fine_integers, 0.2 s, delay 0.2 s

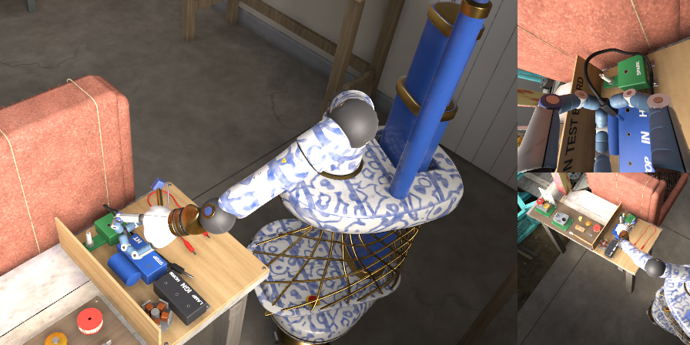R 658 161 814, 74 -42 -52, -55 6 -83, 13, tips 0 -14 132, 15 9 133, -12 3 132. Camera 704 959 1787, -29 -66 -70, -95 30 11
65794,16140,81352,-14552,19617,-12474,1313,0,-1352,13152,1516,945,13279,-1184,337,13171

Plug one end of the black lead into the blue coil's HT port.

65814,15859,81174,-14487,19481,-12710,24,0,-1136,13025,807,439,12924,-672,426,12945
